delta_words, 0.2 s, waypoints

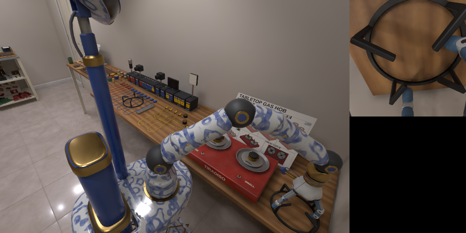R 501 670 372, 0 100 0, 99 0 12, 126, tips 0 -93 141, 52 30 147, -52 30 147. Base. Camera 731, 1 56 83, 100 -1 0

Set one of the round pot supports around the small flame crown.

R left 2 down 8 near 1 tipaway 0 close 1t500501501i500500500m500500500 B500500500
